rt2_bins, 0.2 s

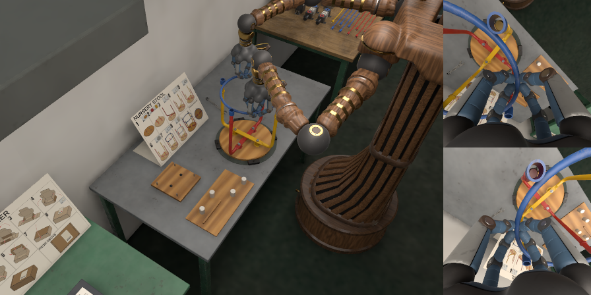R 656 253 344, 0 0 -100, 4 100 0, 14, tips 0 -18 176, 16 3 176, 2 16 176, -17 -1 176. L 469 452 344, 0 0 -100, -100 4 0, 15, tips 0 18 176, 16 -2 176, 2 -17 176, -18 1 176. Base. Camera -93 1623 1579, 35 -55 -75, -84 -54 1

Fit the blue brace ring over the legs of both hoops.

0 128 128 115 128 128 128 255 128 128 128 128 128 128 128 128 128 128 128 128 128 128 116 128 128 128 255 128 128 128 128 128 128 128 128 128 128 128 128 128 128 128
